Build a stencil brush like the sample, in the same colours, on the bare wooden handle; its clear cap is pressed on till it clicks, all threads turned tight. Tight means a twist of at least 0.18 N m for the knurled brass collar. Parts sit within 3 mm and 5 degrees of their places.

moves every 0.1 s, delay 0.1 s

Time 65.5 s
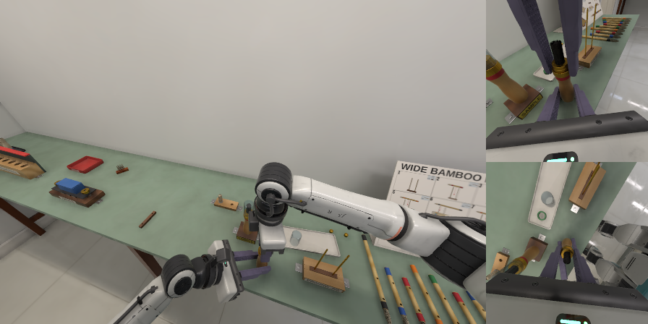C537 R515622303500600500503500400032e585566279 L518641305577555532538500408034e413614231

R500501500500500500510
R500501500500500500509
hold
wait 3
R500500501500496500500
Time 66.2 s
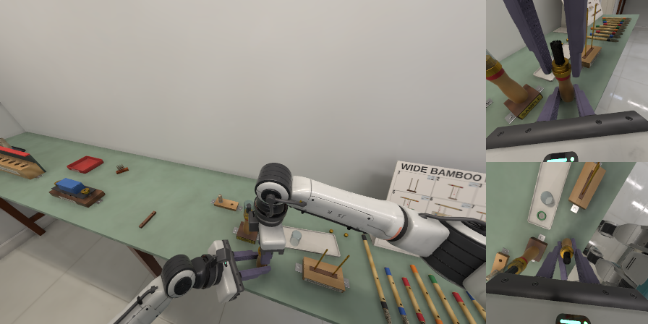C537 R515622303500600500503500400041e585566279 L518641305577555532538500408034e413614231

R500500501500477500500
R500499500500457500500
R500499500500448501500
R500500500500447500500
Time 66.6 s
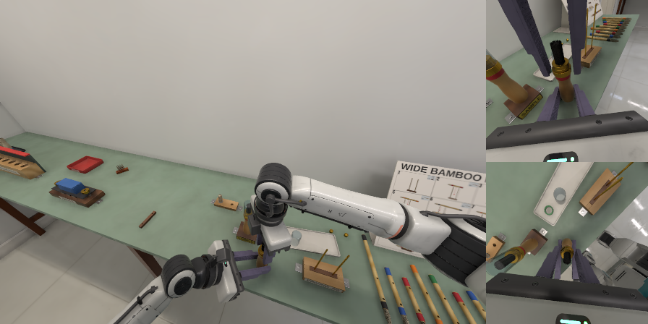C537 R515622304500600500536500407041e585564279 L518641305577555532538500408034e413614231

R500500501500446500500
R500500500500446500500
R500500500500446500500
R500500500500446500500
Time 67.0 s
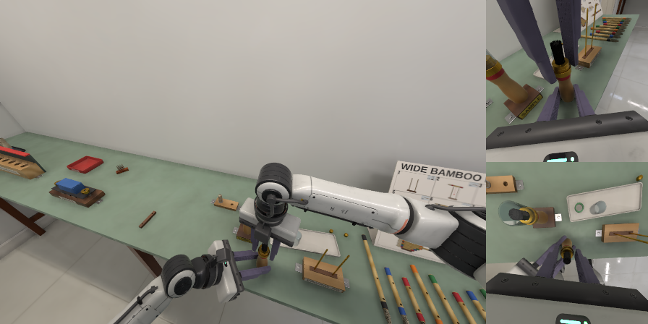C537 R515622303500600500593500462041e586560280 L518641305577555532538500408034e413614231

R500500500499446500500
R500500501499447500500
R500501501500447500500
R500500500500446500500
